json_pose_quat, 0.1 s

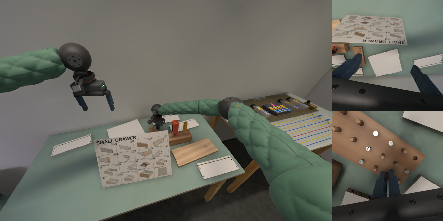R 850 69 43, 0 0 -100, 50 87 0, 6. L 567 302 486, 0 0 -100, 0 100 0, 110. Base. Camera 152 5 801, 78 -1 -62, 0 -100 0
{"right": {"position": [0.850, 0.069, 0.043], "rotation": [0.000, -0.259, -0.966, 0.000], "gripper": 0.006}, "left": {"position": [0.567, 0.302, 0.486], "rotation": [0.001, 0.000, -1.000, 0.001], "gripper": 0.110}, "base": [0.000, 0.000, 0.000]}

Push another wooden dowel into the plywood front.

{"right": {"position": [0.850, 0.069, 0.056], "gripper": 0.000}, "left": {"rotation": [0.002, 0.000, -1.000, 0.000]}}
